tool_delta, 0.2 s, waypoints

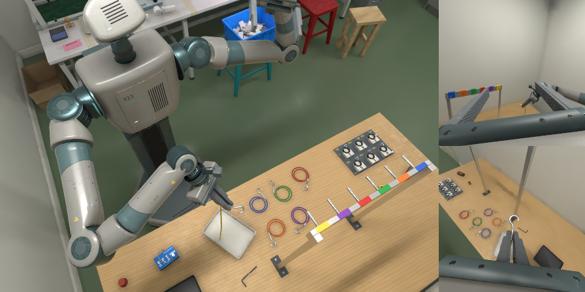R 16 909 295, 50 83 -23, -41 0 -91, 7. L 163 551 713, -3 7 -100, -97 -22 2, 128. Camera 1374, -1 87 50, 100 1 0

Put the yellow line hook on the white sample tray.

R466484535500498500493 L500500500500500500500
